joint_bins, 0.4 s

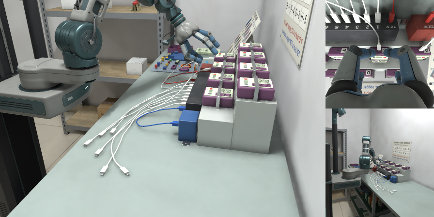R joints -4 -63 26 101 39 28 -6, 578 352 960, 61 2 -79, 53 73 43, 90, tips 0 -26 157, 27 0 157, 0 83 157, -88 0 157. Torso joints 570. Base. Camera 743 -795 1276, -26 86 -44, 96 28 -1

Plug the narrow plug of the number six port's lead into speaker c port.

134 108 145 141 143 97 151 143 128 128 128 128 128 128 128 128 128 128 128 128 128 128 128 128
